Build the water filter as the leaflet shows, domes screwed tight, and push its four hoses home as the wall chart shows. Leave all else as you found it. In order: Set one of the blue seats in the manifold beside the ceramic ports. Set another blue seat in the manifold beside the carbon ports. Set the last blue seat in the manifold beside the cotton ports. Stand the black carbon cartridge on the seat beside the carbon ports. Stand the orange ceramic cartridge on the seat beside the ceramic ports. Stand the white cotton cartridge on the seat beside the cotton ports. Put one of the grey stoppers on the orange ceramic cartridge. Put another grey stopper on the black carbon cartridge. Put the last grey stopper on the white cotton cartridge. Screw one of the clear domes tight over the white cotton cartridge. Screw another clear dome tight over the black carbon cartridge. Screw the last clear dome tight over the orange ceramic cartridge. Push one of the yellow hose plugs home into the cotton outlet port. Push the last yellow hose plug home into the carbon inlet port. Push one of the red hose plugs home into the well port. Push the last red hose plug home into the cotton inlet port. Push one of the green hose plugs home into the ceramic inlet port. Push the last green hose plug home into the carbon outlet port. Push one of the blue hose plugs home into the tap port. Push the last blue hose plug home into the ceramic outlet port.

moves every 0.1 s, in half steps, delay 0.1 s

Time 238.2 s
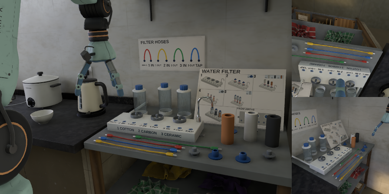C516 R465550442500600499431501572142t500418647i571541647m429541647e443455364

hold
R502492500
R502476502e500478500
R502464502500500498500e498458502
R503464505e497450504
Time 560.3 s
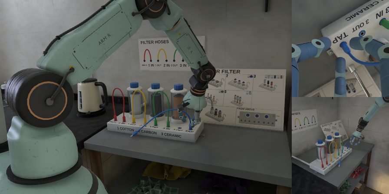C516 R538602495483591537492461592032t500476646i521512646m480512647e499485433

R397498499503540539500
R397504514502542543500
R400510524499540546500
R402516532497540548500
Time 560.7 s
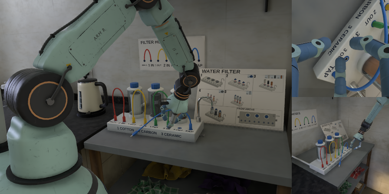C516 R515602497469584545531464588032t500476646i521512646m480512647e494481434

R407524539497538548500
R411532546495534546500
R422542553496530542500
R436546553495524534500
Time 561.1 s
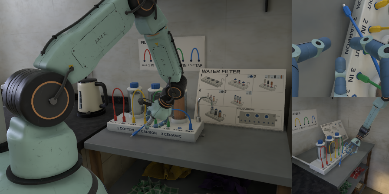C516 R496609507456573552562483577032t500476646i521512646m480512647e493488442

R455544546496516526500
R473536534498510516500
R487520518501506508500
hold
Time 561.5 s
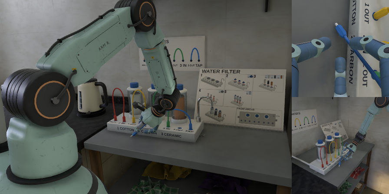C516 R489616514451568554570494571032t500476646i521512646m480512647e493496449

hold
hold
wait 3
R502502500
hold
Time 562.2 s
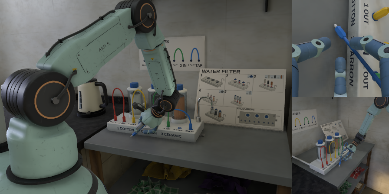C516 R489616514451568555570494571032t500476646i521512646m480512647e493497449

R500500500
hold
R502496502496506499500m501499500
R510482512482524497500t500504499i494497498m506496498
R517470521470542496500t500500501i500499500m501499500
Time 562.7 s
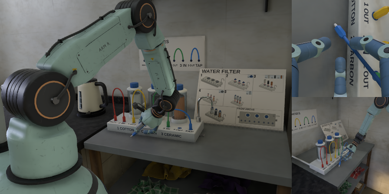C516 R490615515454570555573495568031t500476646i521512646m480511647e491494448

R520476519470542496500t500505498i493496497m507496497
R523494511480530497500t500499500i501500500m499501500
R523512505490514499500t500500501i501501501m498502501
R521520495496504499500t500499501
